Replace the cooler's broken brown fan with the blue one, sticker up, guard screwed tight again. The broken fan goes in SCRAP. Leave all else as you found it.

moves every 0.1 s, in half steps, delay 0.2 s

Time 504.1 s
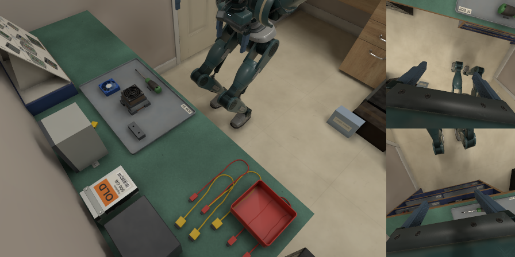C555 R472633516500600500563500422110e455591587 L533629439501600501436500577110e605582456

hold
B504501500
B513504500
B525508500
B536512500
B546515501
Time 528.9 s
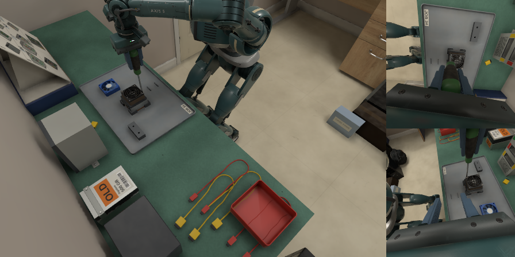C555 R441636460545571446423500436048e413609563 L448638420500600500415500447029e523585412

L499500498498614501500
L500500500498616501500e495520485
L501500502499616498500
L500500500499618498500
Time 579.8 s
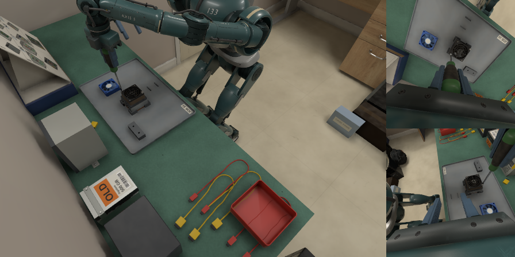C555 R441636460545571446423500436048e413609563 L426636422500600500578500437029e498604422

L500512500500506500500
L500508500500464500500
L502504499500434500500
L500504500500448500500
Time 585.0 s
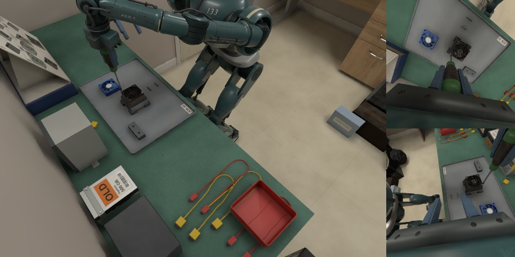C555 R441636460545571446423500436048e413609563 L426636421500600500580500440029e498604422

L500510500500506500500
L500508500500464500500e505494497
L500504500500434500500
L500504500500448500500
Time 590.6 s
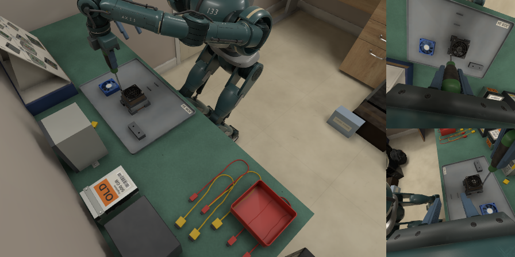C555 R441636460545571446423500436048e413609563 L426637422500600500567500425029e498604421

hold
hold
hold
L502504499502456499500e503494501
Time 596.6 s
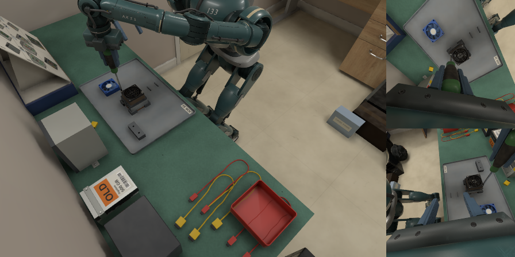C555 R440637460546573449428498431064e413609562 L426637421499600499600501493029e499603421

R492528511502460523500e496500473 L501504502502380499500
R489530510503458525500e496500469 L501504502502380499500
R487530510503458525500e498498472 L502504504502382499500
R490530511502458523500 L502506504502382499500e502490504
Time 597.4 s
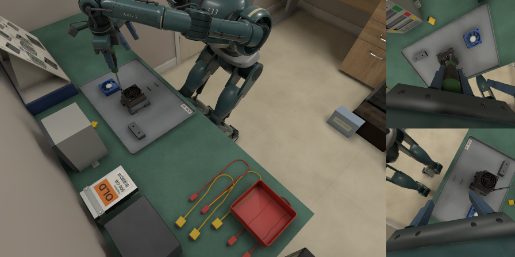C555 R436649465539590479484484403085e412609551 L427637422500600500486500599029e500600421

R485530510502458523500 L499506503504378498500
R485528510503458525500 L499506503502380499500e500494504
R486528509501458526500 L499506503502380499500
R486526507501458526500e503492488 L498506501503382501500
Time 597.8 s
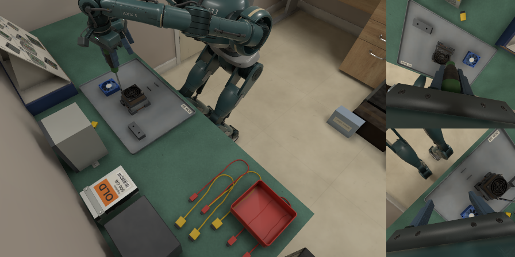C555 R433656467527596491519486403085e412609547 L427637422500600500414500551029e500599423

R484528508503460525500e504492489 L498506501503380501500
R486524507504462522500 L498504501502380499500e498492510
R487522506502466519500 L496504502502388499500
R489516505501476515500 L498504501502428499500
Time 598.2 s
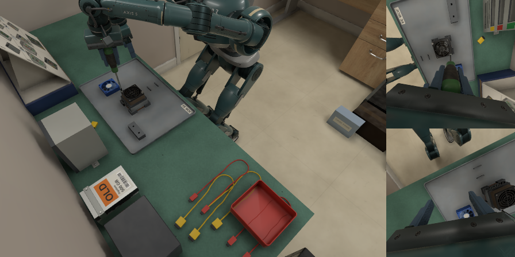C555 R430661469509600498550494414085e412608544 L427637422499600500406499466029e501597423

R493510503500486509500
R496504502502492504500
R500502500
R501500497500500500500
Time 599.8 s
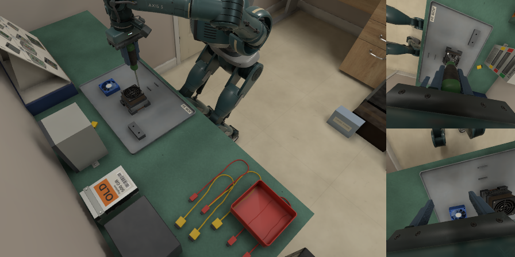C555 R429665462500600500564500423085e413608537 L449630417499600500429499430029e522586412

R514502418 L600492477e595498468
R515502415 L602492476e595504472
R515502415498500501500 L602490476e595510477
R514502418 L599490475e591516481
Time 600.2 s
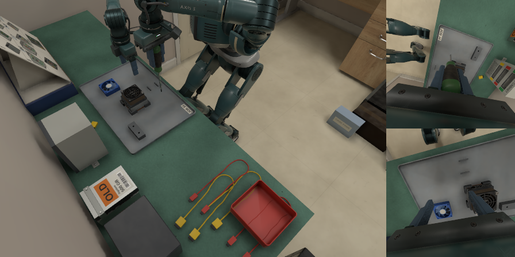C555 R432665444500600501564500423085e418608520 L471629411499600500429499430029e543583404

R513502421 L593490476e586522486
R514500427 L583492478e574524489
R510500447 L560494487e552518493
R506502466 L538496491e531512496
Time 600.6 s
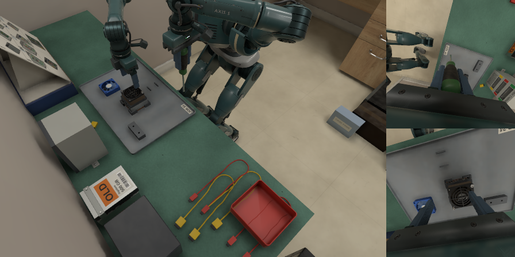C555 R436666426500600501564500423085e427611503 L492627406499600500429499430029e564587399

L518498496
R498500496
hold
hold
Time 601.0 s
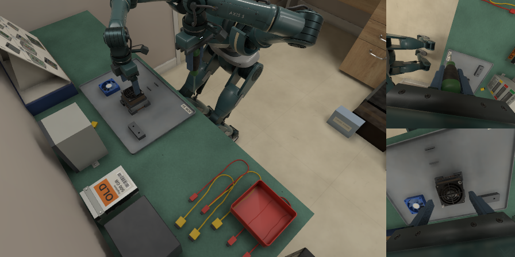C555 R437666420500600500564500423085e433612495 L500626404499600500429500430029e573590398

R499508498498500501495
R499518498
R497528499
R496532497
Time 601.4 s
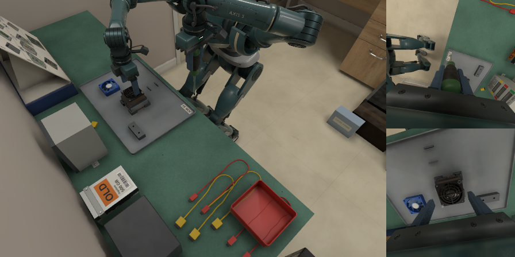C555 R437667420500600499564500423080e433613495 L500626404500600500429500430029e572590398

R499530498
R500522500
R500512500
hold
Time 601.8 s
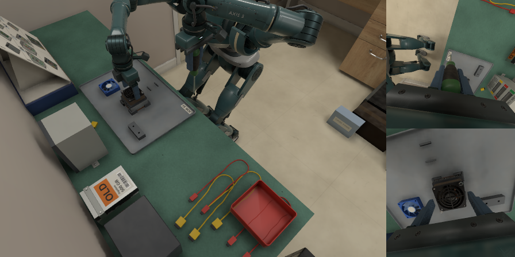C555 R436673420500600499564500423080e432616495 L500626404500600500429500430029e572590398

R500500500
R500500500500500500495
hold
R500500500500500500495
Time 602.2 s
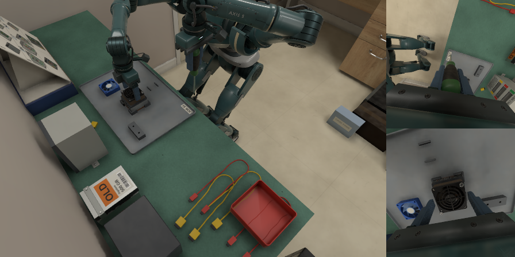C555 R436674420500600499564500423078e432616495 L500626404500600500429500430029e572590398

hold
R500500500500500500495
hold
hold
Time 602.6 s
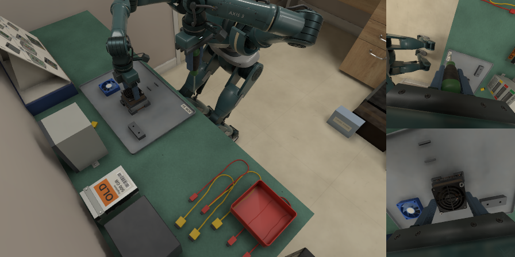C555 R436674419500600499564500423070e432616495 L500626404500600500429500430029e572590398

hold
R500496500
R500492500
R500490500
R500490500
R500490500
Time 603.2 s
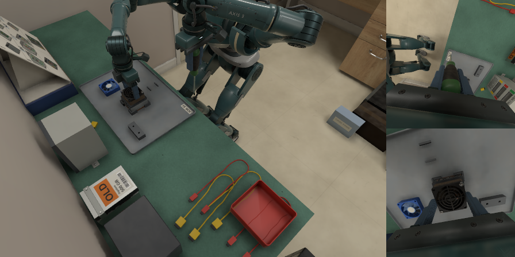C555 R436673419500600499564500423069e432616495 L500626404500600500429500430029e572590398

R500490500
R500492500
hold
hold
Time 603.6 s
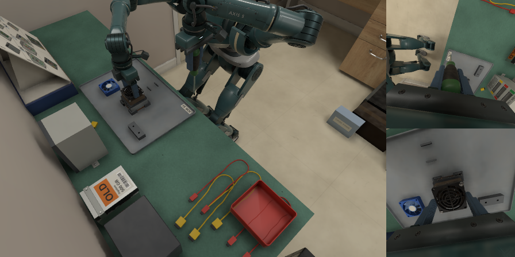C555 R436671419500600499564500423069e432615495 L500626404500600500429500430029e572590398

hold
R501488502
R499474503
R494464505
R484466512
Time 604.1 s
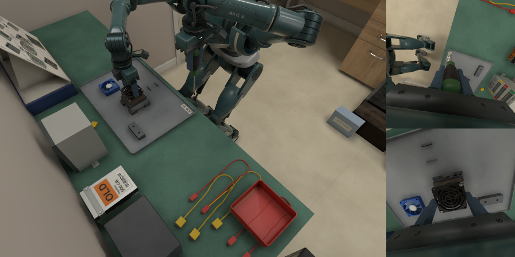C555 R436670420500600499564500423069e432615495 L499626404500600500429500430029e572590398

R462478527
R440492542
R430502549
R429506551
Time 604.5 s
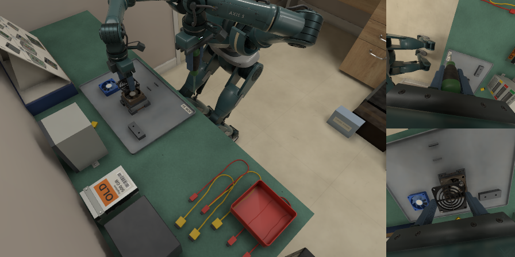C555 R432663423500600499564500423069e430612498 L500626404500600500429500430029e572590398

R432514548
R436522546
R437532544e474510539
R445536537
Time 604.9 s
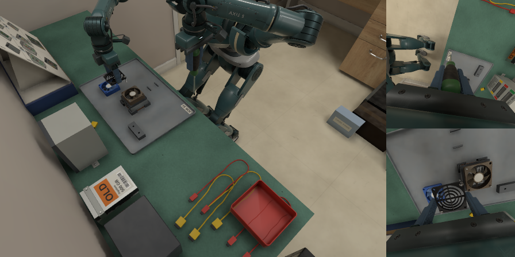C555 R417665433500600499564499423069e422613508 L500626404500600500429500430029e572590398

R464534526
R482530513
R491528504
R498524501
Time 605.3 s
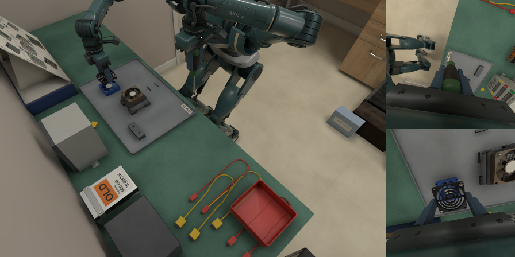C555 R406672441500600499564499423069e417616516 L499626404500600500429500430029e572590398

R500514500
hold
hold
hold
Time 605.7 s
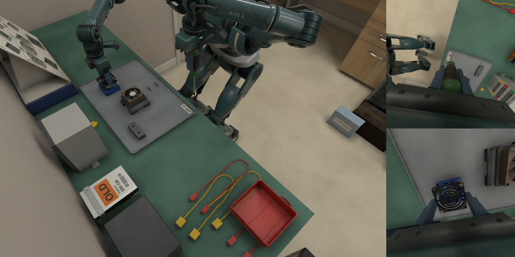C555 R404677442500600499564500423069e416618516 L500626404500600500429500430029e572590398

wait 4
R502500499499500498500
R501502497
R499504498
R502504499
R500506500
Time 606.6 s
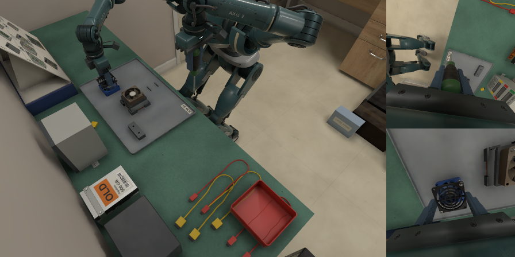C555 R404677442501600499564499423069e416618516 L500626404500600500429500430029e572590398

R500506500
R500510500
R500512500
R500512500
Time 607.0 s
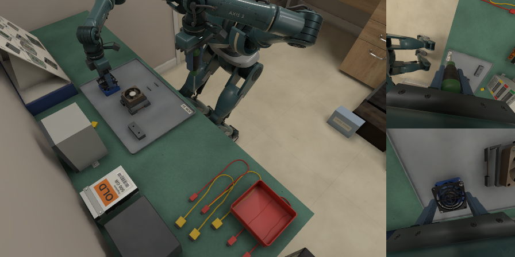C555 R405678442501600499564499423069e416619516 L500626404500600500429500430029e572590398

R500510500
R500506500
hold
hold
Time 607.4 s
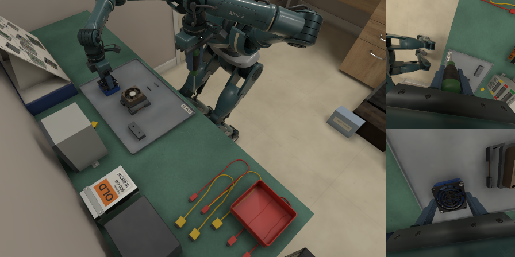C555 R405681442501600499564499423069e416620516 L500626404500600500429500430029e572590398

R500506500
R500514500
R498518501
R498514501500500500511
R500508500
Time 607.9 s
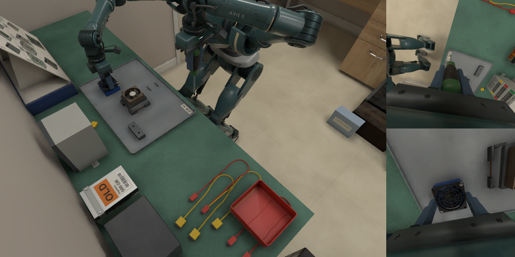C555 R405683442501600499564499423069e416621516 L500626404500600500429500430029e572590398

hold
hold
hold
hold
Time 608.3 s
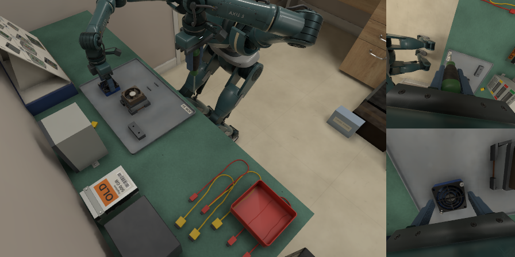C555 R404684442501600499564499423080e416622516 L500626404500600500429500430029e572590398

R500488500
R504472498
R514456491
R527448483
R550450465
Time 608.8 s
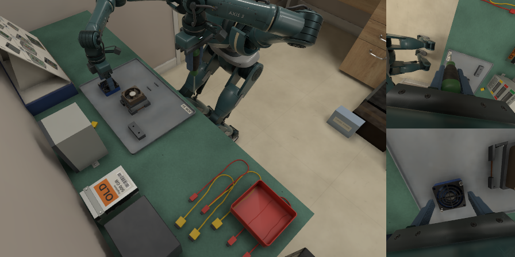C555 R405682441501600499564499423080e416621516 L500626404500600500429500430029e572590398

R570460451500500500504
R582470443
R583480443
R579488447e544488444
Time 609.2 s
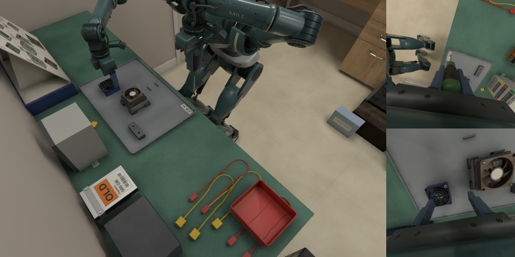C555 R415671434501600499564499423082e420616510 L500626404500600500429500430029e572590398

R571492453501500502500
R552496464 L500498500
R534498477
R514500491
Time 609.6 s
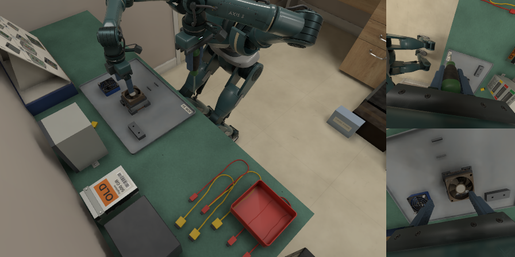C555 R432668423500600500564500423084e430613498 L500626404500600500429500430029e572590398

hold
hold
R500500500
R500502500502500499497
R499512498
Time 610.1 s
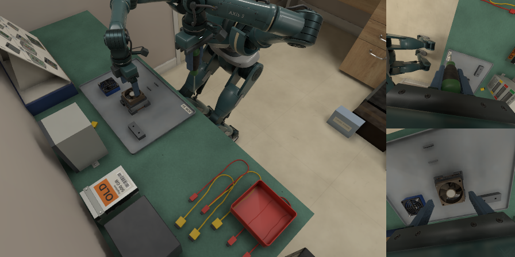C555 R436668420500600500564500423084e433613495 L500626404500600500429500430029e572590398

R499524498
R499534498
R500538500
R500536500
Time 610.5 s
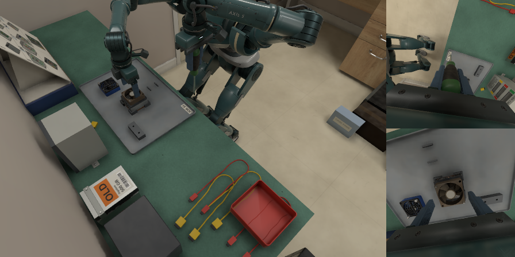C555 R436670420500600500564500423081e433615494 L500626404500600500429500430029e572590398

R500528500
R500514500
hold
hold
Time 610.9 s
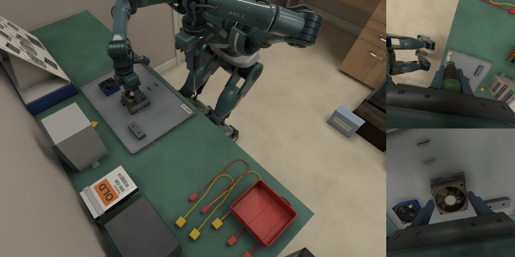C555 R436678420500600500564500423081e432619494 L500626404500600500429500430029e572590398

R500500500500500500494
hold
R500500500500500500494
hold
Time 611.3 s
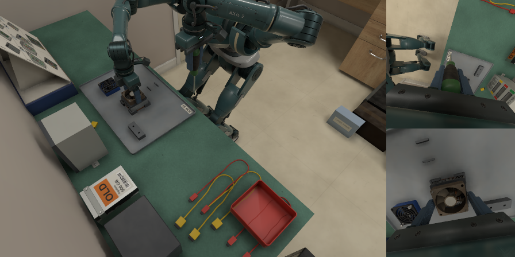C555 R436678420500600500564500423076e431619494 L500626404500600500429500430029e572590398

R500500500500500500494
hold
R500500500500500500494
hold
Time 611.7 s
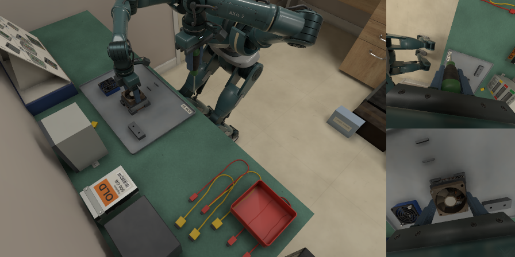C555 R436678420500600500564500423070e431619494 L500626404500600500429500430029e572590398

hold
R500490500
R500478500
R502464499
R505460502
R521466508
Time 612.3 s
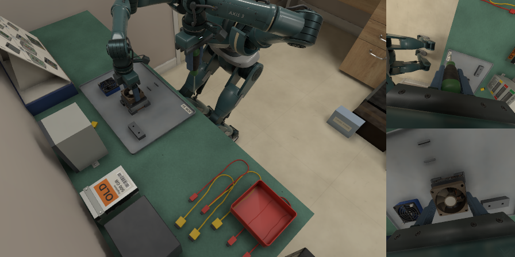C555 R436675420500600500564500423069e432618494 L500626404500600500429500430029e572590398

R540480514
R554490516
R561496517
R549498514
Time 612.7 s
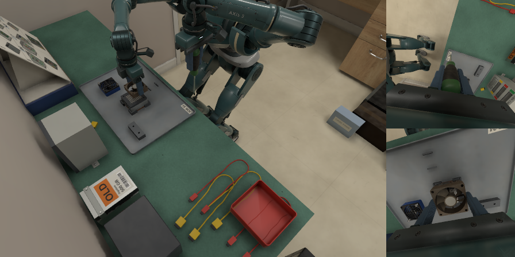C555 R442669422500600500564500423069e432614495 L500626404500600500429500430029e572590398

R529498510
R514500507
hold
hold
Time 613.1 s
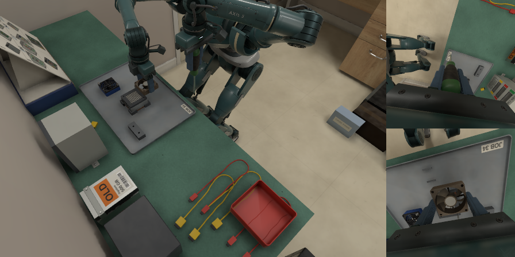C555 R451669424500600500564500423069e432612496 L500626404500600500429500430029e572590398

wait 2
B499502500
B499504500
B500507500
B500509500
